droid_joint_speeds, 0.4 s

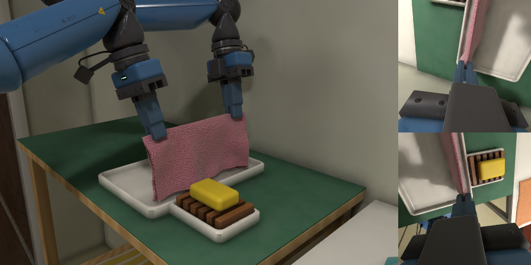R joints -29 -9 118 -19 -104 10, 382 -125 140, 21 -24 -95, 21 -94 28, 4. L joints -24 36 56 17 -88 -144, 583 -80 141, -5 -29 -95, -21 94 -28, 4. Torso joints 805. Base. Camera 163 -678 322, 46 83 -30, 87 -49 0

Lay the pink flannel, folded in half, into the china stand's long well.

[-0.45, 0.11, -0.47, -0.21, 0.13, 0.49, 1.00, 0.23, -0.28, 0.11, 0.20, 0.21, -0.31, 1.00, 0.000, 0.000, 0.000, 0.000]
